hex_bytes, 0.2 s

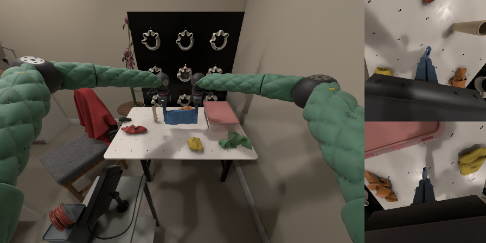R 95 479 762, 1 100 0, 1 0 -100, 2. L -119 479 761, 0 100 0, -1 0 100, 2. Base. Head 2 36. Camera 636, 0 60 80, 100 0 0

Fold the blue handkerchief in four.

7FD7DC7D280780080EFFF80081B7D77F77FE80CF9E800800800800800
